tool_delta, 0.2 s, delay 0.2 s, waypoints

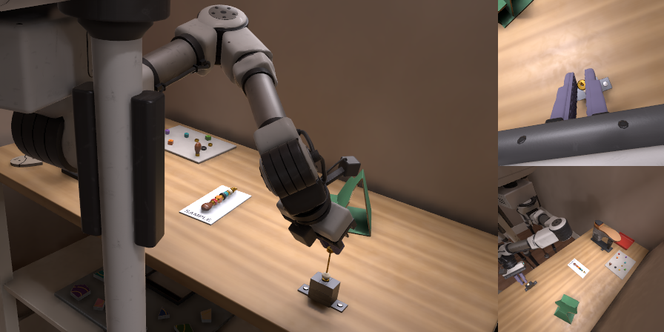R 180 459 738, 45 78 44, 70 -1 -71, 12. Base. Camera 572, 4 41 91, 100 -9 0

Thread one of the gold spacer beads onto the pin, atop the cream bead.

R475500530500500500488 B500500500
